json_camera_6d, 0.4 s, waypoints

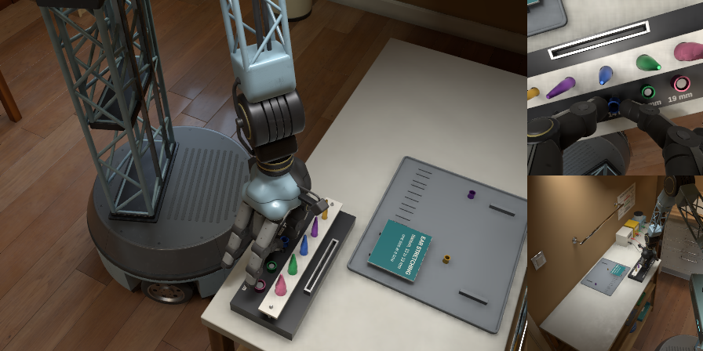R 36 110 982, 9 73 68, -73 52 -45, 11, tips 0 -20 175, 30 105 171, 0 15 177, -30 107 171. Base. Camera 881, 0 -66 -75
{"arm": {"position": [0.036, 0.110, 0.982], "rotation": [0.677, 0.456, -0.578, -0.730, 0.516, -0.448], "gripper": 0.011, "thumb": [0.000, -0.020, 0.175], "index": [0.030, 0.105, 0.171], "middle": [0.000, 0.015, 0.177], "ring": [-0.030, 0.107, 0.171]}, "base": [0.000, 0.000, 0.000]}

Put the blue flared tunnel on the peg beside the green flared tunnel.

{"arm": {"position": [0.035, 0.111, 0.983], "rotation": [0.676, 0.461, -0.575, -0.730, 0.523, -0.440], "gripper": 0.000, "thumb": [0.000, -0.018, 0.175], "index": [0.030, 0.105, 0.171], "middle": [0.000, 0.011, 0.176], "ring": [-0.030, 0.113, 0.166]}, "base": [0.000, 0.000, 0.000]}
